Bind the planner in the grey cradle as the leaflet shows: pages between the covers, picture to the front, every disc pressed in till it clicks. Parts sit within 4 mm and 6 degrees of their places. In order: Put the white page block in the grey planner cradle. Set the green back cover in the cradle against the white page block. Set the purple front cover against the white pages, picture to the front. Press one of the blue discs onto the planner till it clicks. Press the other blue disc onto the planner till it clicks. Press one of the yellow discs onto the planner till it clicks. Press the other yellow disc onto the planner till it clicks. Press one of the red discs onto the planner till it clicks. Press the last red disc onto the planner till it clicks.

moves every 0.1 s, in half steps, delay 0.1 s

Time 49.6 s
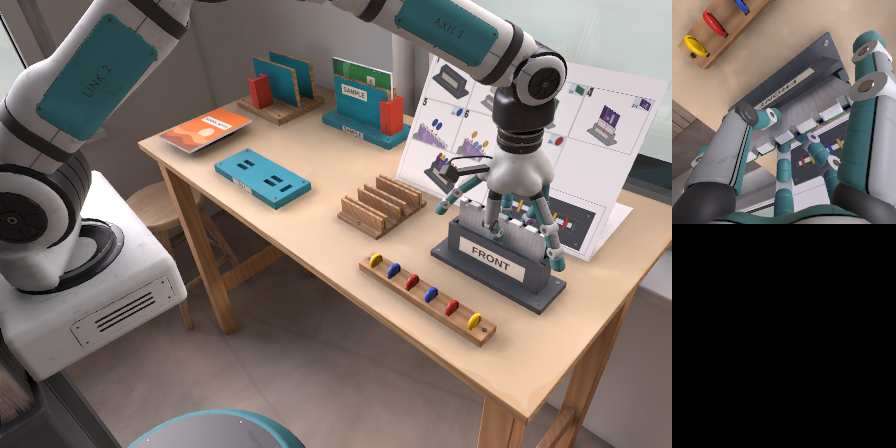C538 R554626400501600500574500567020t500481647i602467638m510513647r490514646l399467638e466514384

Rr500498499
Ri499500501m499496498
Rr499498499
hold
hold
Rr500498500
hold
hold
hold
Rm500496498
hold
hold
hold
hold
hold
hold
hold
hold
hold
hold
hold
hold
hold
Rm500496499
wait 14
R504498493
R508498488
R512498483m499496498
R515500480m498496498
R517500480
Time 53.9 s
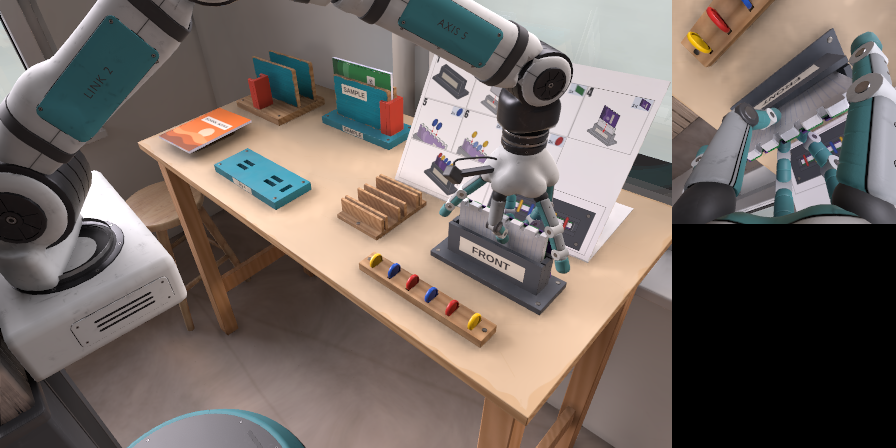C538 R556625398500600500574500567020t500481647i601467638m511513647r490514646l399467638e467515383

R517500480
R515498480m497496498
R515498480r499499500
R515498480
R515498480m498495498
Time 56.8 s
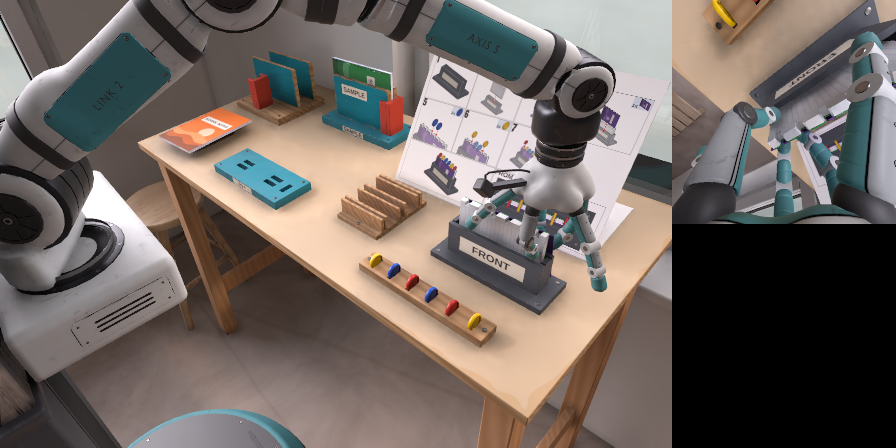C538 R564626389501600500574500567024t500478648i601467638m511515646r488516646l399467638e471520379

Rt500500499i507498495r499501500l493498495
Ri508498493l492498494
R505498491i507498494l493498494
R514498482i505498495r500501500l495498496
R524500472l496499497
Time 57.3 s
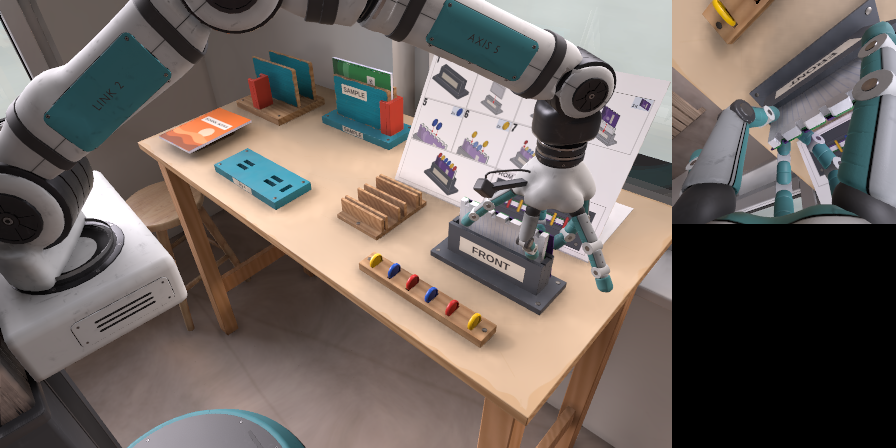C538 R564626389501600500574500567029t500477647i609465632m513518646r487518646l391465632e472521379

R528500465i502499498
R517500466
R501500471
R489498490
R480498510
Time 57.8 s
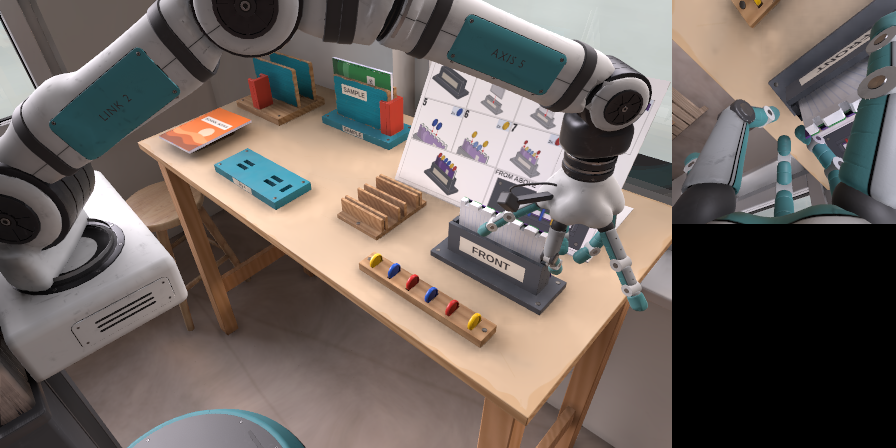C538 R569626380500600500574500567029t500477647i612463629m513518646r487518646l387463629e475525375

R478498522
R478498522
R478496522
R476498522
R477498520
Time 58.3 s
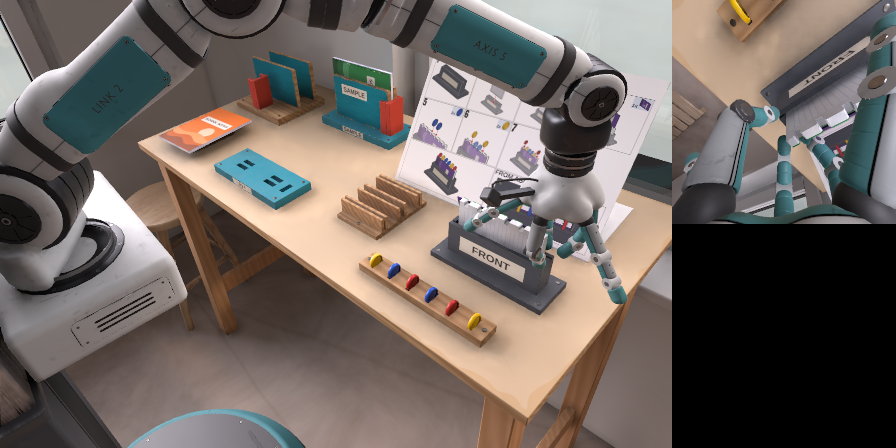C538 R564626385501600500574500567029t500477647i612463629m513518646r487518646l387463629e472521377

R479498520
R478498522
R478498522
R479498519
R482498515
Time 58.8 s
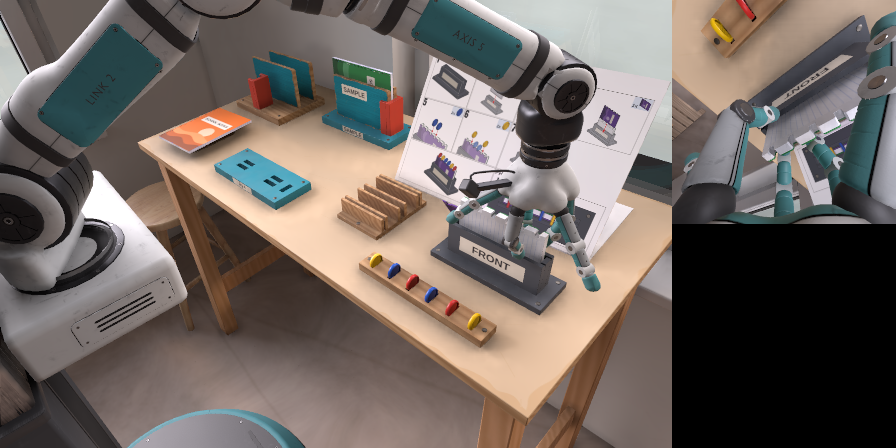C538 R559626391501600500574500567029t500477647i612463629m513518646r487518646l387463629e468517380

R488498511
hold
hold
hold
hold
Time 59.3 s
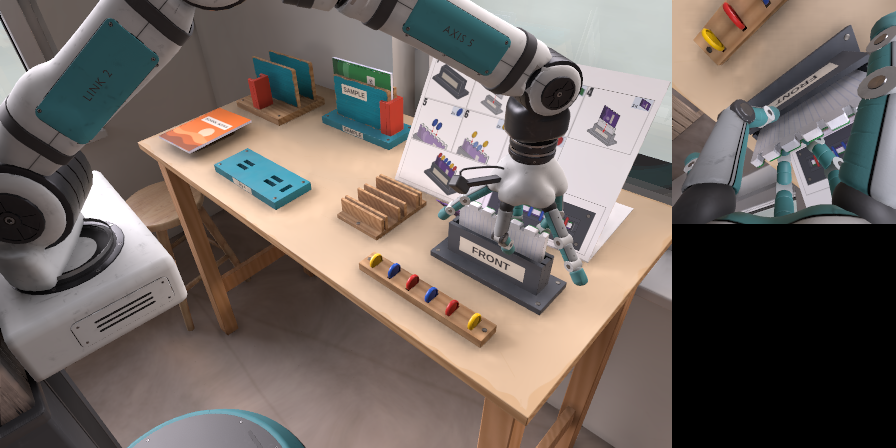C538 R557626394501600500574500567029t500477647i612463629m513518646r487518646l387463629e467515381

hold
R498482499
R498464499
R497442501
R491430508t500502500m499499500r500499500
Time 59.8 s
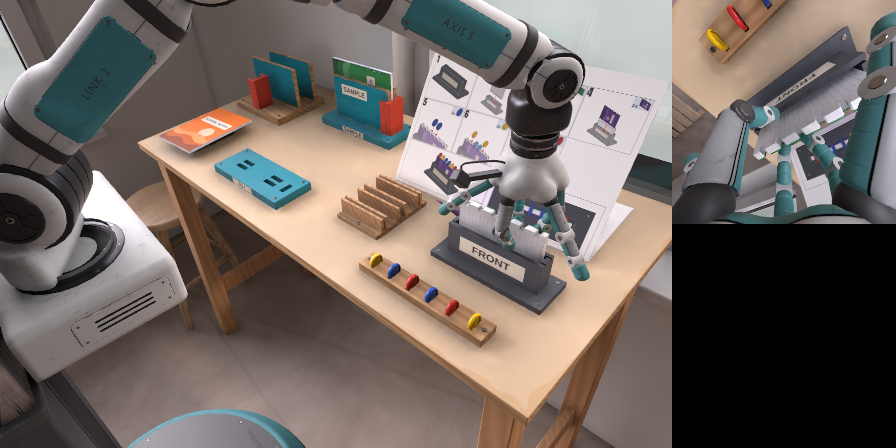C538 R557623394501600500574500567029t500477647i612463629m513518646r487518646l387463629e466514381

R476446524504504489500t500501500m500499500r499500500
R458474539509508480500t500503499i498501502m499497499r501498499l502500501
R445490552512510475500t500501500i501500500m500499500r501500500l500500499
R440494556513512473500r501500500l499500499
R438496556516512471500t500502499i499501502m499499499r501499499l501500501
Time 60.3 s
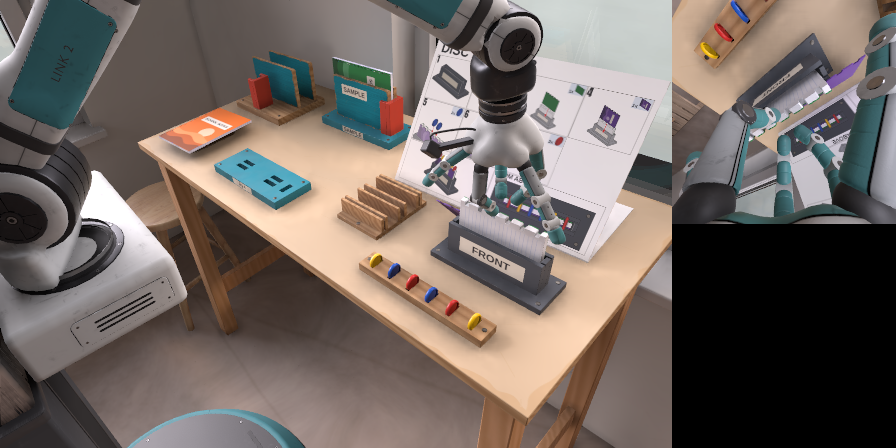C538 R549612402514599505577486563026t500480646i612463630m512517646r487517646l389464630e452501382

R440498554516510471500t500501500i499500500m499500500r500500501l499500500
R449502549513510473500t500499500m500501500r499501500
R459508542512510476500t500502499i499500500m499499499r500499499l502501502
R469526530509506486500i500501500m499498499r501498499l504501504
R476542522i500501500l505501504
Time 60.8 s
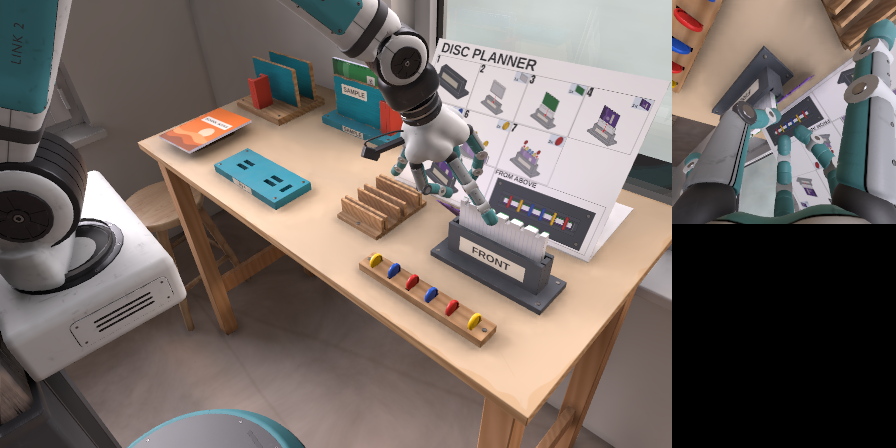C538 R535613416540591514576459551025t500480646i608465633m512517646r488518646l388464630e435491383

R486546512500500500500i501500500l504501504
R492534504i501499499l504501503
R496518501i501499499l504501503
Ri499500500l503501502
Rl503501502
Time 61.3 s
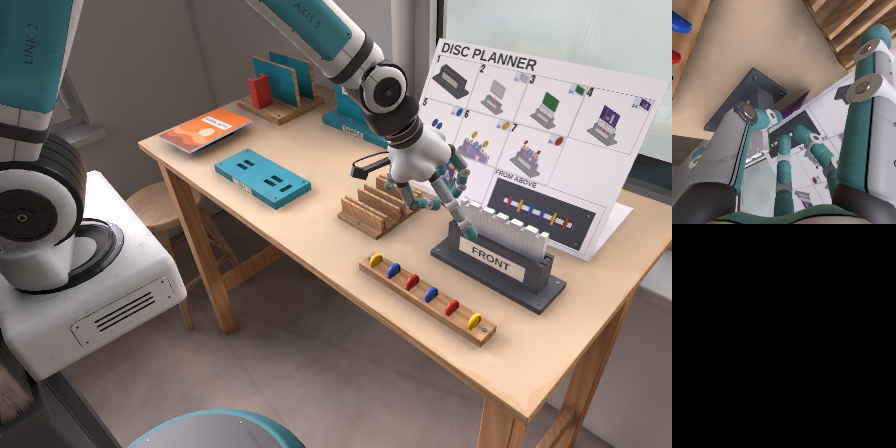C538 R532622420542590515575457550021t500483645i607465635m511515645r489516645l395466635e439493386

R499498497i498501501l503501502
Ri496501503
hold
hold
R499498496
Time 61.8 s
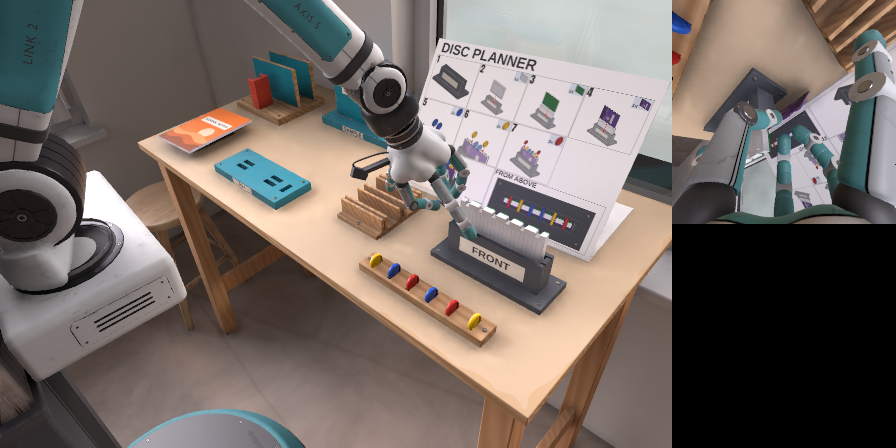C538 R532622420542590515575457550021t500483645i603467637m511515645r489516645l398467638e439493386

hold
hold
hold
R505510504t500503499m498498499r502498499
R510520509t500508496i498501501m496494497r504494497l503501502
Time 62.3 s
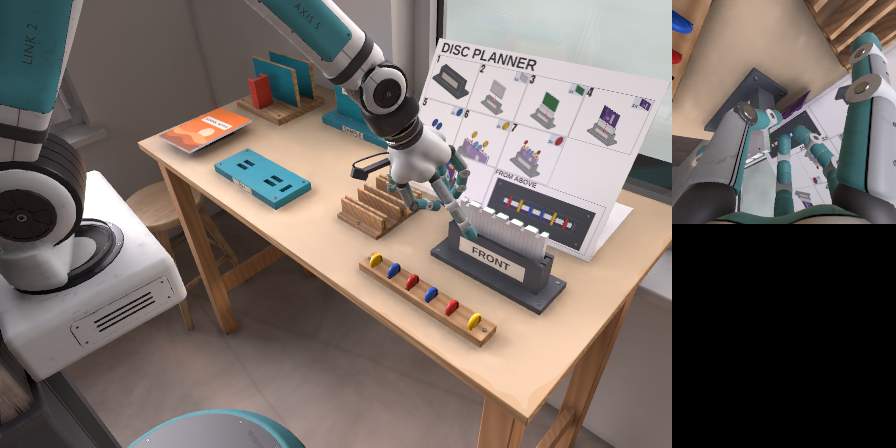C538 R532622420542590515575457550021t500483645i601467638m511515645r489516645l398467638e439493386

R511524512t500509495i495502503m495493496r505493496l506502504
R511520510t500495503i512496490m502503502r499502502l488496491
R510518507t500495503i513496490m502503502r498503502l488496491
R510514507t500492505i512496491m504505504r497505504l488496491
Rr498502502
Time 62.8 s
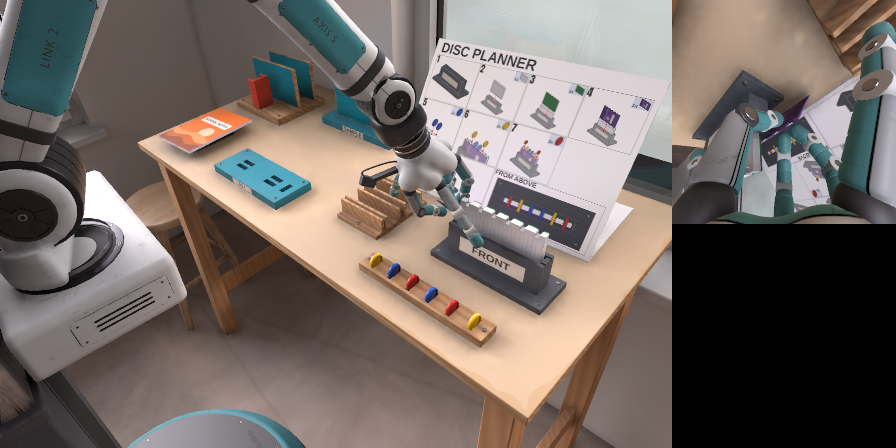C538 R536629423542590515575457550017t500484645i610464632m510513645r490514645l390464632e444497389

R500500500
Rt500499500
Rt500504500m498498500r502497500
Rt500505500m497496500r503496500
Rt500505500m497496500r503496500
Rt500505500m497496500r503496500
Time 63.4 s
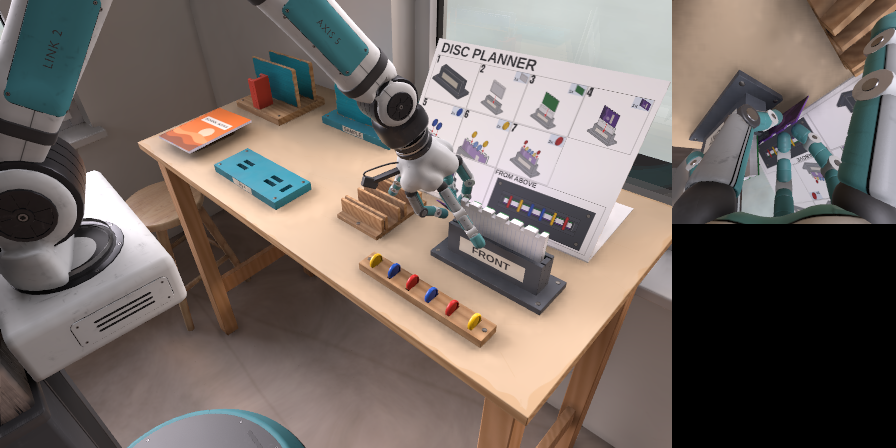C538 R536629423542590515575457550017t500484647i613463629m510514647r490513647l389464630e446498389

Rt500505500m497496500r503496500
Rt500505500m497496500r503495500
Rt500506500m496495500r504495500
Rt500506499m495494501r505494501
Rt500502499r503497498
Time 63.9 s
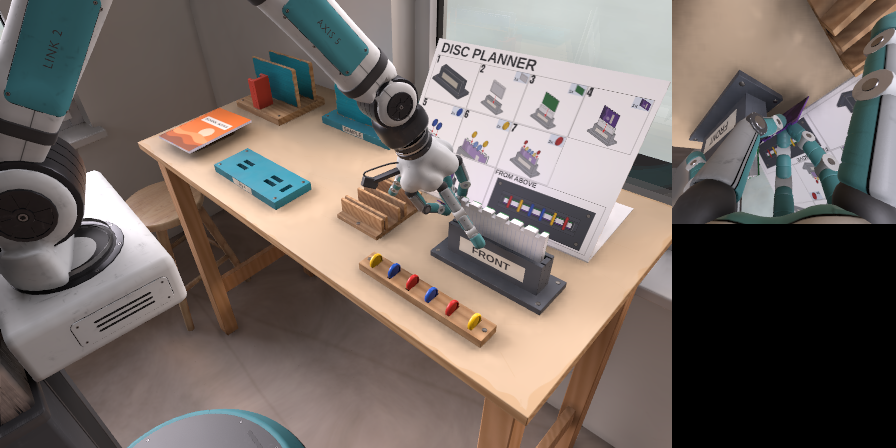C538 R536629423542590515575457550004t500491647i613463629m507508648r493508648l389464631e446498389

Rt500507495i498501501m495495495r505494494l500500499
Rt500512492i495502504m493492491r508490491l503501503
Rt500515490i494502505m492491489r509489490l506502505
Rt500513491i494502505m492491491l506502505
Ri494502505l506502505
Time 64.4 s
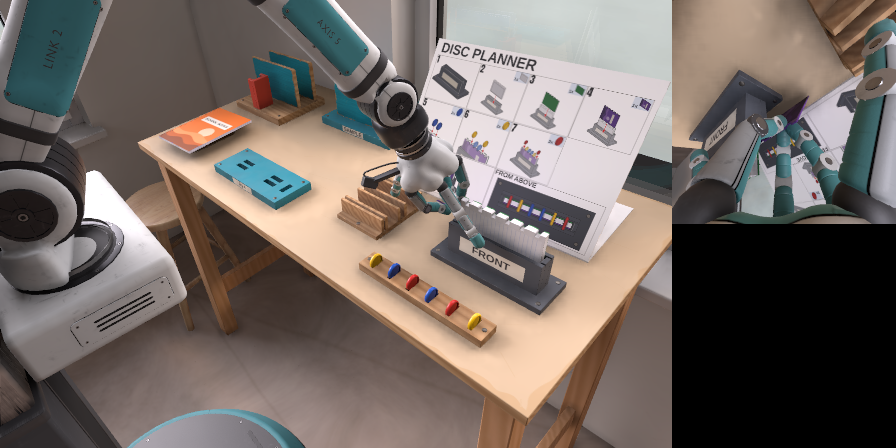C538 R536629423542590515575457550001t500492647i609465633m506506647r494507647l393465634e445498389

Ri494502505r508489492l506502504
Ri494502504l504501503
Ri494502504
R499496497500498500500i493502504l499500499
R499488497499494497500i493502504r509489492
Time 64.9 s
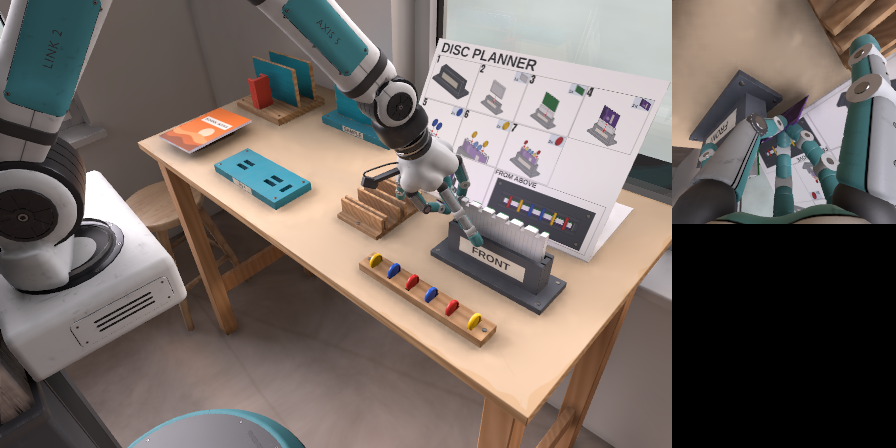C538 R536629423542590515575457550001t500493646i599468640m506506646r494507647l401467641e445498389

R500478500497490497500i493502504
R502468501492486498500t500512493i494502503
R504458499489486501500
R506448500487490508500
R512438495485494514500
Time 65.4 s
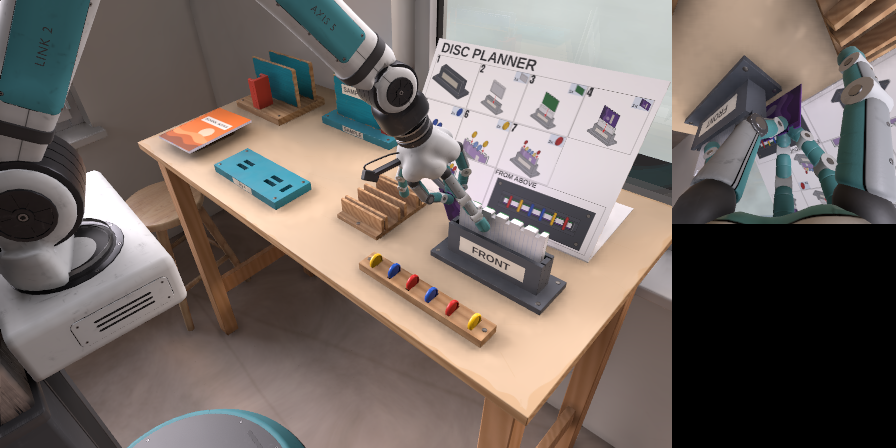C538 R537623423542590514569459559000t500494646i590471645m506506646r494507647l404469643e442496388

R517436487485496514500
R521434480485498514500
R525430474487500515500
R528428471487500515500
R529430469487500515500
